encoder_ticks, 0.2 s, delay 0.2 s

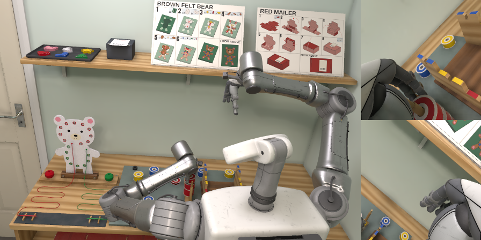R joints 116 52 -62 112 92 -100 86, 555 -37 562, 0 0 -100, 100 0 0, 104, tips 9 -10 133, 25 112 135, 7 113 135, -11 113 131. L joints 46 38 -45 119 39 -84 45, 622 83 148, -1 -2 -100, -90 44 0, 49, tips 13 -17 134, 26 -82 136, 7 -82 136, -11 -47 60. Torso joints 702. Base. Camera -537 326 1058, 88 -13 -46, -11 -99 7
3368,2640,1344,3322,3092,909,3024,104,9,-10,133,25,112,135,7,113,135,-11,113,131,2569,2477,1534,3405,2492,1090,2559,49,13,-17,134,26,-82,136,7,-82,136,-11,-47,60,702,0,0,2048

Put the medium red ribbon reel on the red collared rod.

3368,2640,1344,3322,3092,909,3024,104,9,-10,133,25,112,135,7,113,135,-11,113,131,2559,2475,1528,3401,2479,1101,2556,54,13,-14,134,26,-85,136,7,-85,136,-11,-47,60,703,0,0,2048
